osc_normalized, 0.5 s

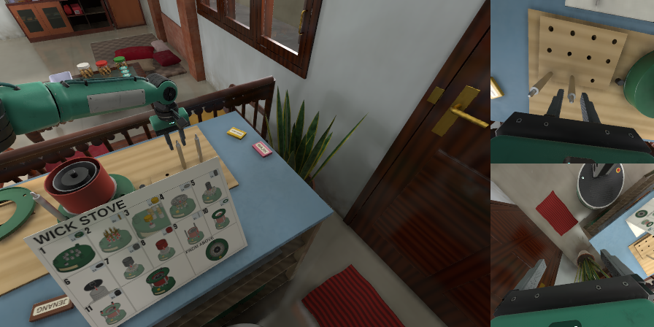R 390 -427 543, 0 0 -100, 0 100 0, 110. L 715 237 154, 1 0 -100, -50 86 0, 34. Base. Head 0 47. Camera 135 -1 677, 68 0 -73, 0 -100 0

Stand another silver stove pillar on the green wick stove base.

[0.000, 0.000, 0.000, 0.000, 0.000, 0.000, -1.00, 0.000, -0.003, -0.066, 0.000, 0.000, 0.000, 0.39, 0.000, 0.000, 0.000, 0.000, 0.000]
